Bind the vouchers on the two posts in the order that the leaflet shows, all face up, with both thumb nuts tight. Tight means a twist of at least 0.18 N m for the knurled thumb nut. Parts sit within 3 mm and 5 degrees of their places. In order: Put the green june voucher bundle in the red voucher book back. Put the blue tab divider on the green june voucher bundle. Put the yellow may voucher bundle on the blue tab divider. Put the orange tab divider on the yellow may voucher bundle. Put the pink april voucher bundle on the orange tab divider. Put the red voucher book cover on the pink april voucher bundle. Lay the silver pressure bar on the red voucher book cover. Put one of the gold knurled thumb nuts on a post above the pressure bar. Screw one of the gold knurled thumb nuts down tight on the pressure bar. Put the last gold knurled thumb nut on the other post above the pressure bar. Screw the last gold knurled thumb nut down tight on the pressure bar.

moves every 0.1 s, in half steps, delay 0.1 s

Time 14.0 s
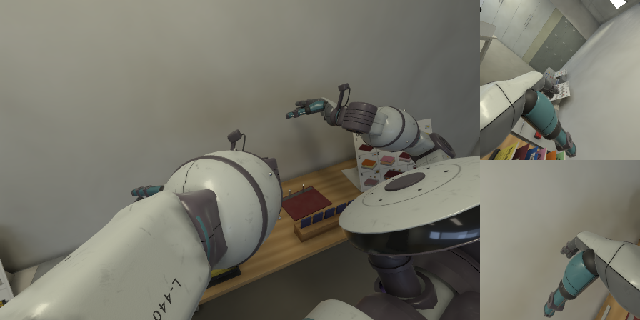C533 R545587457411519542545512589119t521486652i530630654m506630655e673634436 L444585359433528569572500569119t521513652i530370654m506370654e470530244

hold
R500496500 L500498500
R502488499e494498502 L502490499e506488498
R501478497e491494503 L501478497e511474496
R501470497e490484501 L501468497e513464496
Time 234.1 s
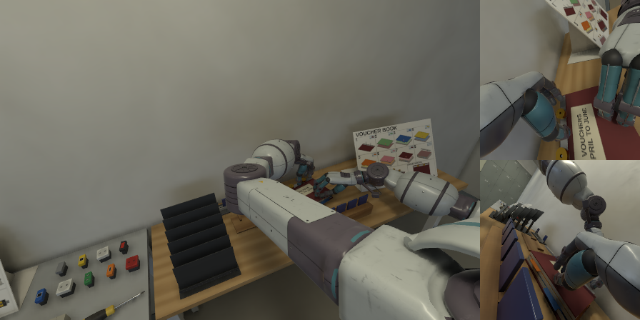C533 R575690447444582513421442519006t522545653i533571655m509572654e699657353 L565687476500600500431500427067t521486653i534397655m509398654e493600364

Lt500511500i500489500m500489500
Li500494500
hold
Rt499487503
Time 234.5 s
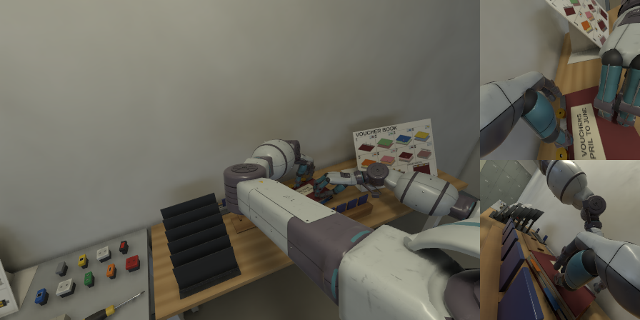C533 R575690446444582513420442519006t521545653i533571655m509572654e699657353 L565687476500600500431500427095t521500653i534384655m509384654e493600364

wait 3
L501500502
L501494502
L499488503502504499500e491488499
L499484503506506500500
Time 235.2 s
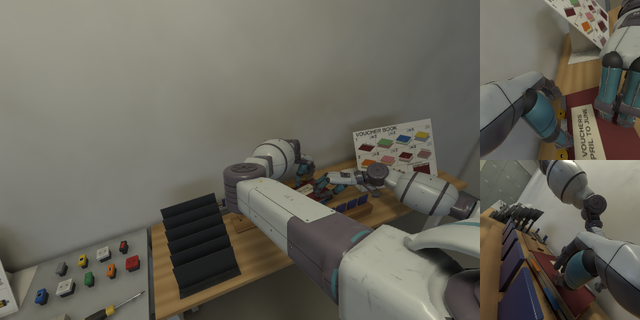C533 R575690446444582513420442519006t521546653i533571655m509572654e699657353 L565685476500600501431501428096t521500653i534384655m509384654e492598364

L501484504506506500500
L504486507506506500500
L506496506504506501500
L506504506504506501500
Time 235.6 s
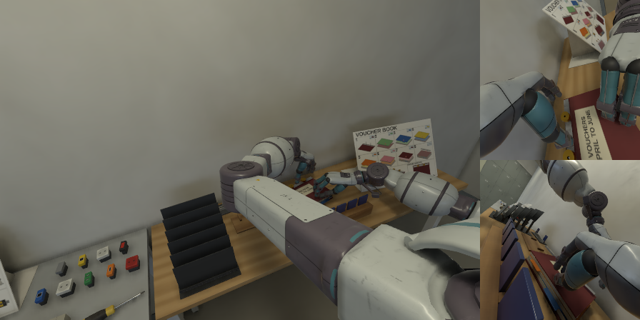C533 R575690446444582513420442519006t521545653i533571655m509572654e699657353 L566682477500600505427504431096t521500653i534384655m509384654e491597364

L506506506506506500500
L504504507506508500500
L504504507506508500500
L504504507506506498500
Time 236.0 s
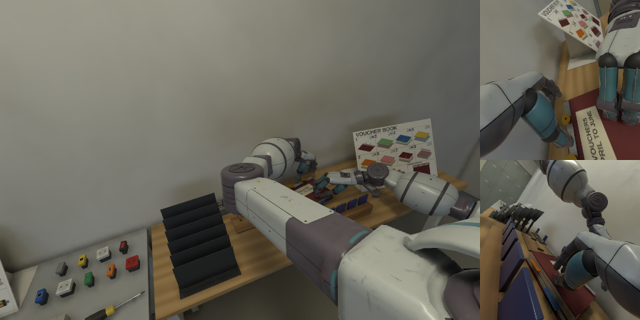C533 R575690446444582513420442519006t521546653i533571655m509572654e699657353 L567682479500599510424507436096t521500653i534384655m509384654e491599364

L504504507504506499500
L504504507504504501500
L507504508
L505506509
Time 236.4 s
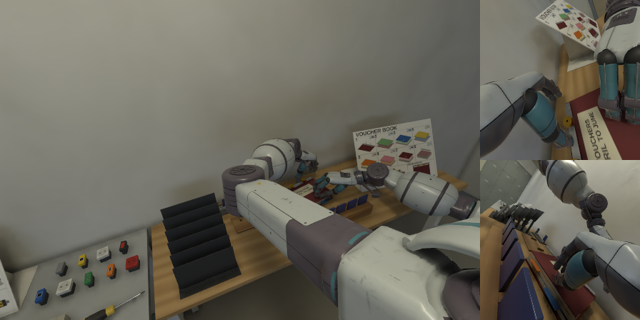C533 R575690446444582513420442519006t521546653i533571655m509572654e699657353 L568682480501599513422509438096t521500653i534384655m509384654e492601364

L505506509
L504504507
L504504507
L505504509
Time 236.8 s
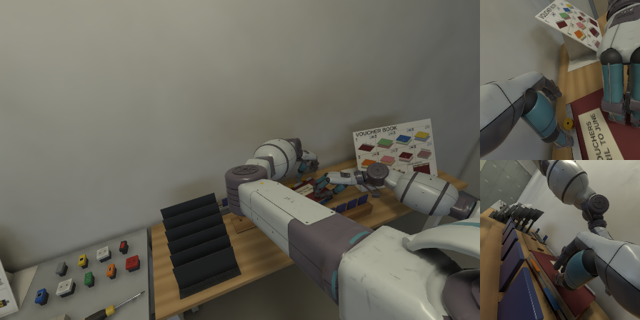C533 R575690446444582513420442519006t521546653i533571655m509572654e699657353 L569683482500599513422509438096t521500653i534384655m509384654e494601365

L507504508
L504506507
L501514504
L499520503
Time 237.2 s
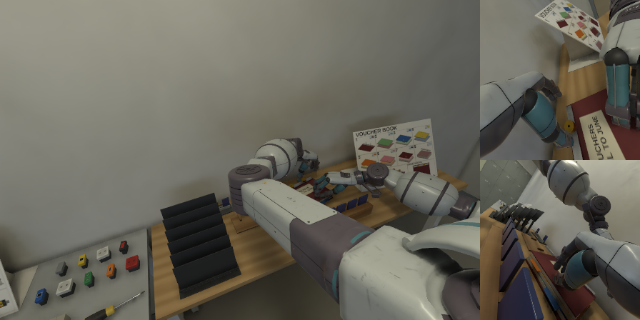C533 R575690446444582513420442519006t521546653i533571655m509572654e699657353 L570684483501599513422509438096t521500653i534384655m509384654e496602365

L499520503
L499518503
L501514502
L500512500
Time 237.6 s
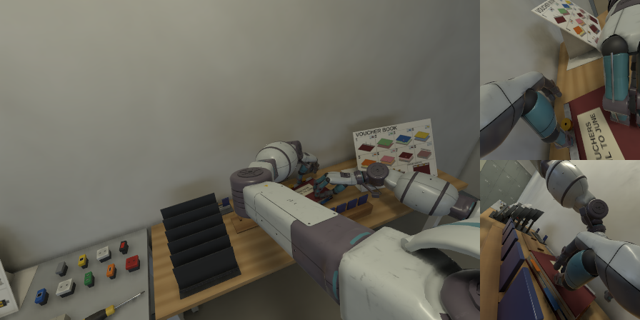C533 R575690446444582513420442519006t521546653i533571655m509572654e699657353 L570687483500599513422509438096t521500653i534384655m509384654e497604365

Rt500487503 L500512500
Lt501500500
hold
Lt502500500
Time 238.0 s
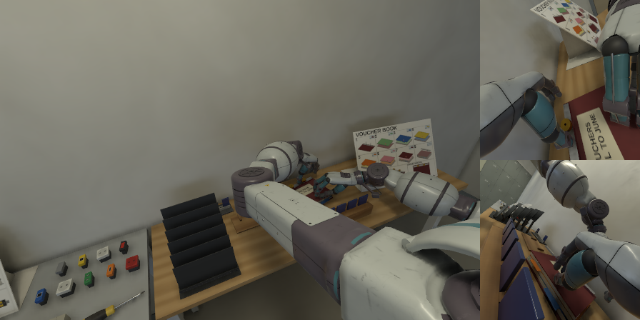C533 R575690446444582513421442519005t521546653i533571655m509572654e699657353 L570687483500599513422508438096t520501653i534384655m509384654e498604366

Rt500486503
hold
L501506502t503499500
L503502503
L506498513e510498505
L511498528e530500513
L514498537e544506517
